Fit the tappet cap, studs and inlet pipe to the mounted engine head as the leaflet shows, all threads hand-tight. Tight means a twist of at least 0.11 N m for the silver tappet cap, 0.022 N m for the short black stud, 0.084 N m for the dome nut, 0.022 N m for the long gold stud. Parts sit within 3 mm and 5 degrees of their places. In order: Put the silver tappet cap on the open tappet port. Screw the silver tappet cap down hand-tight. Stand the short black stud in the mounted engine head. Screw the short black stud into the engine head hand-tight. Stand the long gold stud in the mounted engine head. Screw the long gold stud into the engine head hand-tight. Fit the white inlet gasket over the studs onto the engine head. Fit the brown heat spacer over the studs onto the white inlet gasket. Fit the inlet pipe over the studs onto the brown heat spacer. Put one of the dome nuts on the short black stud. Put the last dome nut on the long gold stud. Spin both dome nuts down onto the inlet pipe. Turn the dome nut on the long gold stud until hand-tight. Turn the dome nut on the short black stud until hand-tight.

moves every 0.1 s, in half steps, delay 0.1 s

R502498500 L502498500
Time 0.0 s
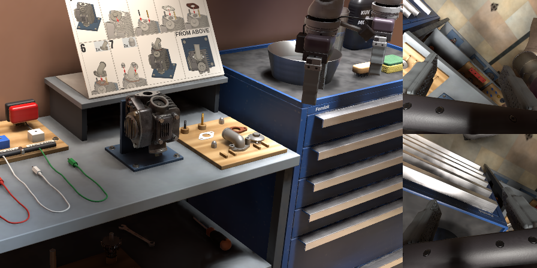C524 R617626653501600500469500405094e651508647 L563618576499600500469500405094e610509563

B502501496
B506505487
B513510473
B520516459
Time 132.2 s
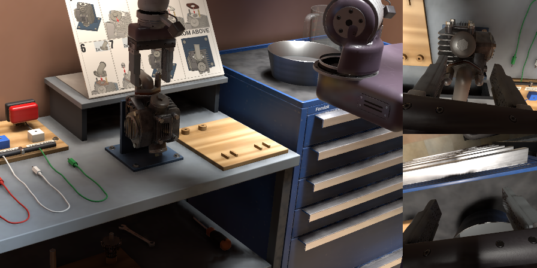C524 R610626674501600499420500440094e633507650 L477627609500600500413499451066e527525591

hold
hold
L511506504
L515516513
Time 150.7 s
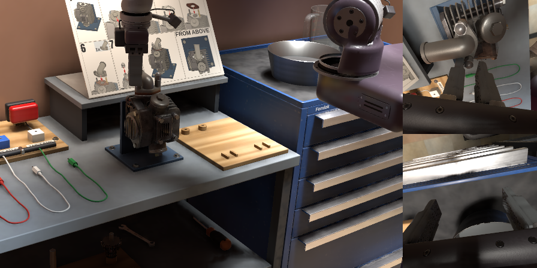C524 R610626674501600499420500440094e633507650 L469629611500600501515501401020e521530592

L507500492498444500500
L506498490500416500500
L506498490500404500500
L508498490498404500500
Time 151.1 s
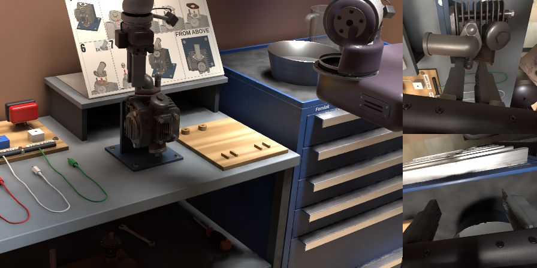C524 R610626674501600499420500440094e633507650 L469629610500600501555501416020e522529591

L510498490498402500500
L510498492498424500480
L508496492500462500500
hold
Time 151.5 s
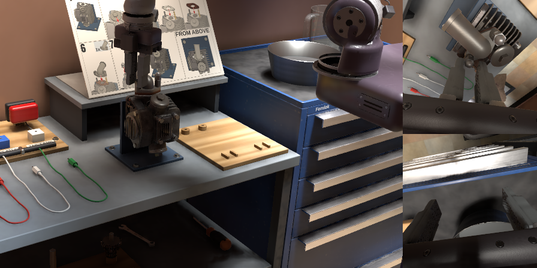C524 R610626674501600499420500440094e633507650 L469629610498600501592502461014e523529591

L511498493
L509498494498516498500
L507498496498544498500
L505498497498566498500
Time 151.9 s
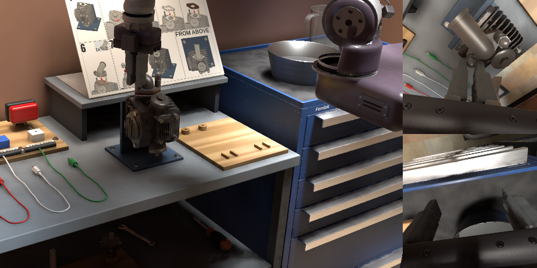C524 R610626674501600499420500440094e634507650 L469629610498600501590502457014e522529591

L506498499498574498500
L508498500500576498500
L509498502499576496500
L511498502497576497500
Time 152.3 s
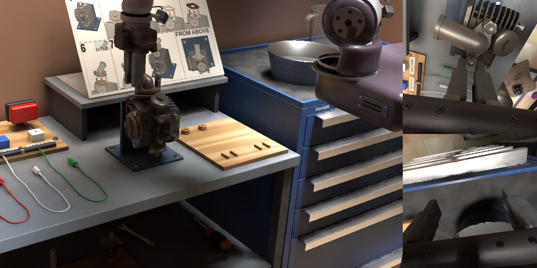C524 R609626674501600499420500440094e634507650 L468629610498600502558502418014e522529591

L510498500498576498500
L510498498500560498500
hold
hold
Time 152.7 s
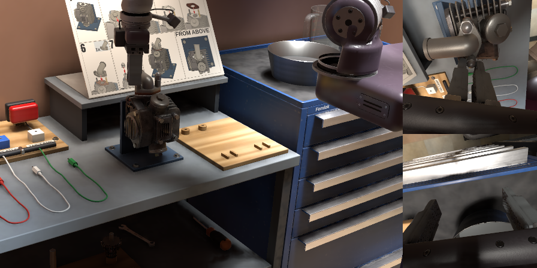C524 R610626674501600499420500440094e634507650 L468629612499600502517502401012e522530592

L509498494498504498500
hold
L509498494498504498510
L509498494497504497507
hold
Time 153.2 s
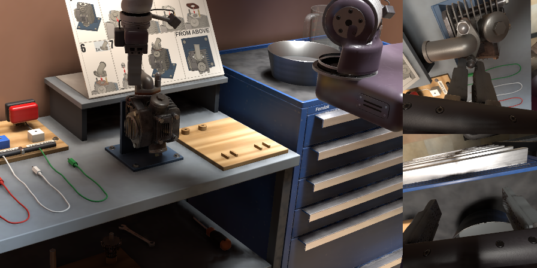C524 R610626674501600499420500440094e634507650 L468629611499600501515501401022e522530592

hold
L505496497500480500500
L507496492500442500500
L506498490500414500500
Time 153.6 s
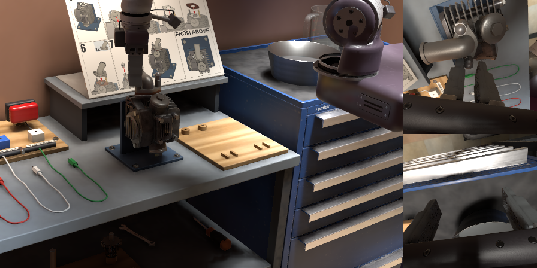C524 R610626674501600499420500440094e633507650 L469629611500600501525501403020e522530592

L506498490498404500500
L508498488498404500500
L510498490498402500500
L508498490498424500480
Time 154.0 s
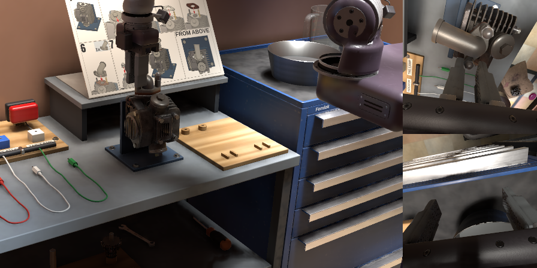C524 R610626674501600499420500440094e633507650 L469629610499600501580501440020e522529591

L507496494498460500500
L505496497
hold
hold
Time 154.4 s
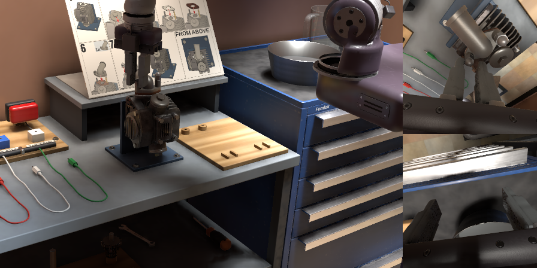C524 R610626674501600499420500440094e633507650 L470629609499600500593501464020e523529591

L508498498
hold
L512498497500502498500
L510498498500518498500
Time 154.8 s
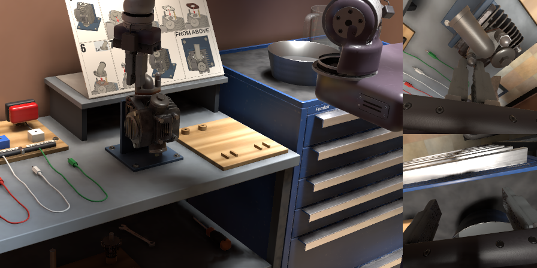C524 R609626674501600499420500440094e634507650 L469629609498600500593502464012e523528591

L508498498500548498500
L506498501500572498500
L507498503500582498500
L509498502499564496500
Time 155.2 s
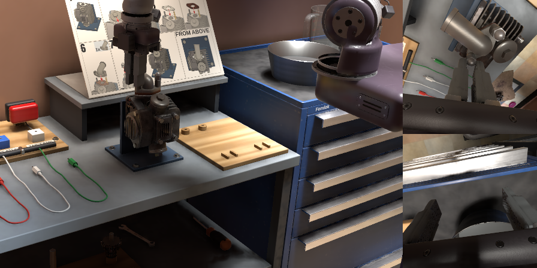C524 R609626674501600499420500440094e634507650 L468629610498600501575502434012e522529591

L512498499499534496500
hold
L514498497500506498500
hold
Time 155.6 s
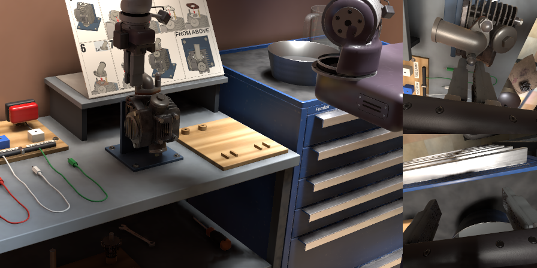C524 R609626674501600499420500440094e634507650 L468629610498600501560502420013e522529591

hold
L514498499499530496500
L513498501499558496500
L513498503499570496500
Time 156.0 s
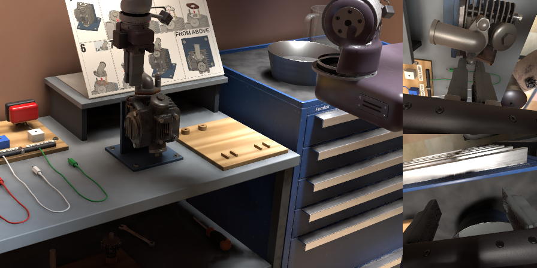C524 R609626674501600499420501440094e634507650 L467629610498600501544502410013e522529591

L517498502499566496500
L518500500499544496500
hold
L523500495499506494500
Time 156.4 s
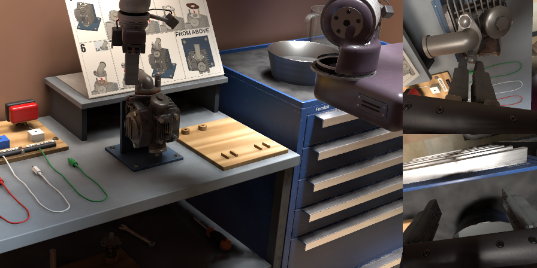C524 R609626674501600499420500440094e634507650 L466629611497600501516502401011e522529592

hold
hold
L523500495499502494510
L523500495499502494508
hold
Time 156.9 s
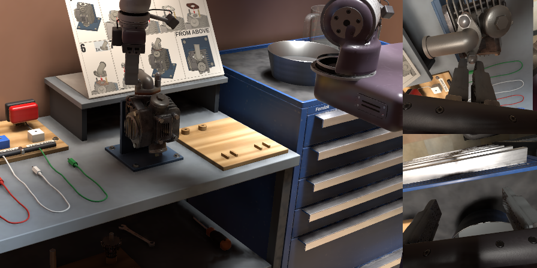C524 R609626674501600499420500440094e634507650 L468630611499600501515501401022e522529592

hold
L505498497499496496500
L505498495500462498500
L506498490498426498500
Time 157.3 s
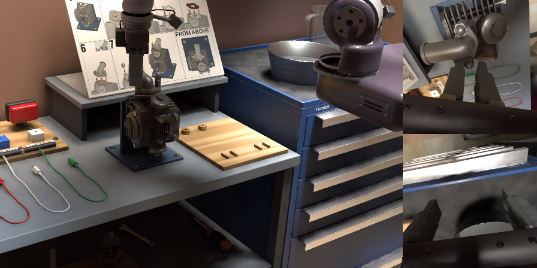C524 R610626674501600499420500440094e634507650 L469629611500600501519501402020e522529592

L506498490498408500500
L506498489498404500500
L508498488500402500500
L508498490500408500480
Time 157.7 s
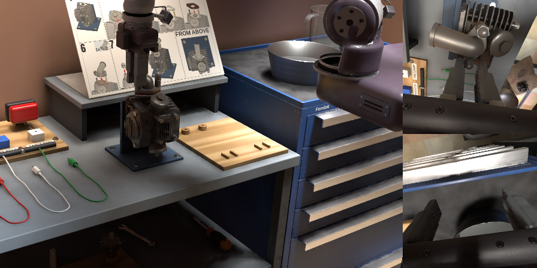C524 R610626674501600499420500440094e633507650 L470629610499600501575501434020e522529591

L508498492498442500500
L512500491498478498500
hold
L508500492498504498500
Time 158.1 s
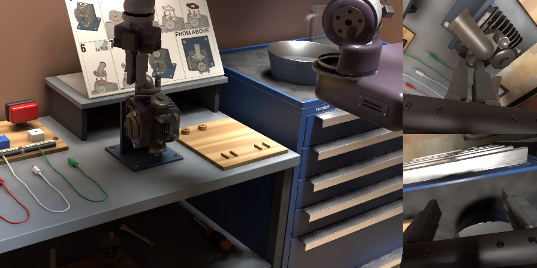C524 R609626674501600499420500440094e634507650 L469629610499600501593502463013e523528591

L507500494498528498500
L505500495498556498500
L505500497500570498500
L506500499500574498500
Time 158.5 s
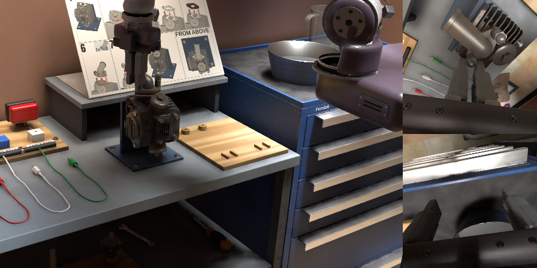C524 R609626674501600499420500440094e634507650 L469629610498600501580502441012e522529591

L508500500497576497500
L508500500497578497500
L510500500498576498500
L512500499500572498500
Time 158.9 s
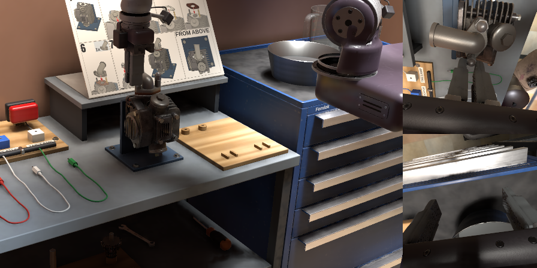C524 R609626674501600499420500440094e634507650 L468629611499600501541502409013e522529591

L514500499497548497500
hold
hold
L517500494499504496500
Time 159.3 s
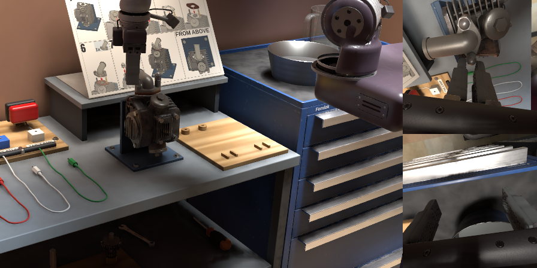C524 R609626674501600499420500440094e634507650 L467629611498600501516501401014e522529592

hold
hold
L517500494499502496510
L517500494499502496506
hold
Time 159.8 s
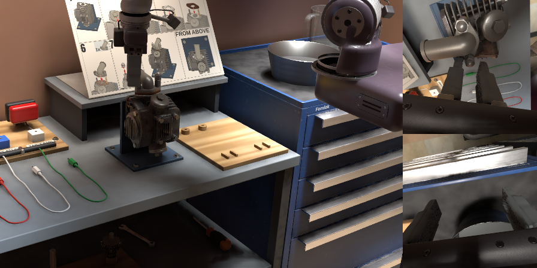C524 R610626674501600499420500440094e634507650 L468629611499600501515501401021e522529592

hold
L505496497
L505486497500502498500
L505470497
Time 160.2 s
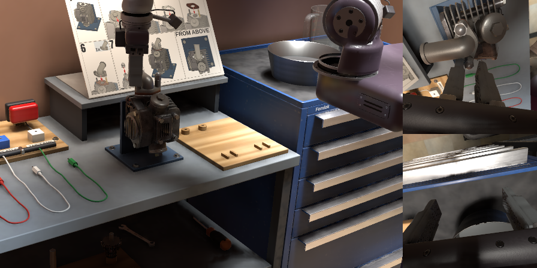C524 R609626674501600499420500440094e634507650 L469629611500600501515501401021e522529592

L505444497
L511424495500502500511
L527422492
L544424486500500500516
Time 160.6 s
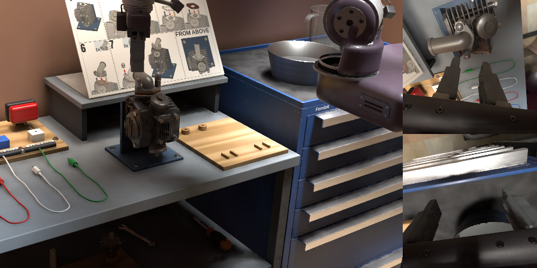C524 R610626674501600499420500440094e633507650 L471616610500600501514501401031e527522590

L563434480
L576448475500500498510
L572466476
L559478481500500498503
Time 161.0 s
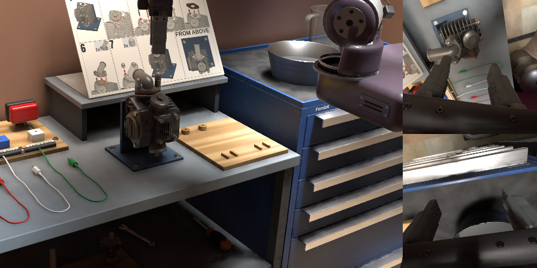C524 R610626674501600499420500440094e633507650 L485605605499600501514501401057e541511585

L540490487
L525496492
L511498495
hold
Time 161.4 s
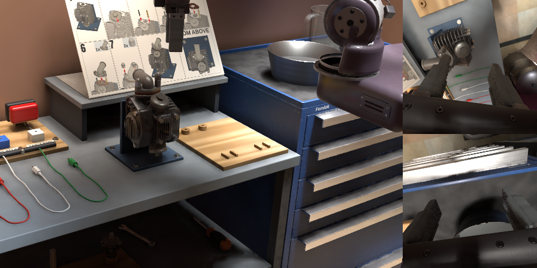C524 R610626674501600499420500440094e633507650 L490604603500600501514501401060e545509584

hold
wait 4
L500498498
hold
L502498500
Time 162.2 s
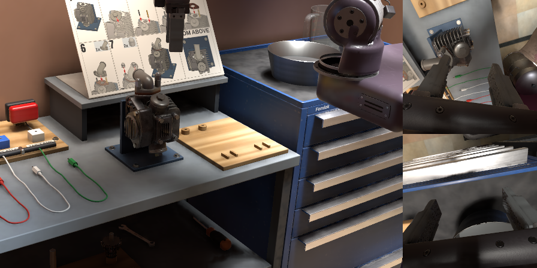C524 R610626674501600499420500440094e633507650 L490604603500600501514501401060e545509584

hold
hold
hold
hold
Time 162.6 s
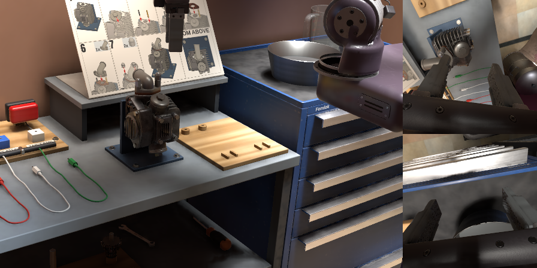C524 R610626674501600499420500440094e633507650 L490604603500600501514501401060e545509584

hold
hold
hold
hold
